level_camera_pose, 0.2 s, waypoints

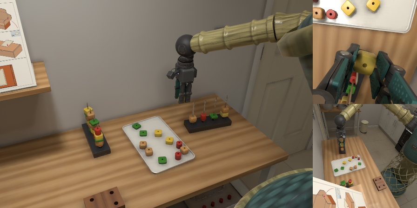R 118 627 1005, -1 100 1, -31 -1 95, 30. Base. Camera 814, 0 55 83, 100 -1 0
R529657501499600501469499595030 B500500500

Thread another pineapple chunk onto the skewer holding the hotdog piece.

R541653504500600501470499595028
